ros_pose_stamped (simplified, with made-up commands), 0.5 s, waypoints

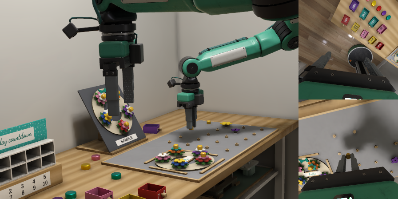R 418 -422 76, 0 -1 -100, -42 -91 1, 16. L 467 362 310, 0 0 -100, 0 -100 0, 110. Base. Camera 236 1246 483, 19 -96 -18, -98 -19 -4
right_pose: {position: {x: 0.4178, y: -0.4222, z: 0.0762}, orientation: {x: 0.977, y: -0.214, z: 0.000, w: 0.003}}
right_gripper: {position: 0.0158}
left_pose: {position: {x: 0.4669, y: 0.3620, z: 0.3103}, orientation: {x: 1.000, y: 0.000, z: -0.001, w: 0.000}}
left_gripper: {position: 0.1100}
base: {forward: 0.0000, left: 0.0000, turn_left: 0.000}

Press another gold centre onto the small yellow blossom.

right_pose: {position: {x: 0.4220, y: -0.2254, z: 0.0766}, orientation: {x: 0.977, y: -0.213, z: 0.003, w: 0.000}}
right_gripper: {position: 0.0000}
left_pose: {position: {x: 0.4669, y: 0.3624, z: 0.3102}, orientation: {x: 1.000, y: 0.000, z: -0.001, w: 0.000}}
base: {forward: 0.0001, left: 0.0001, turn_left: 0.000}
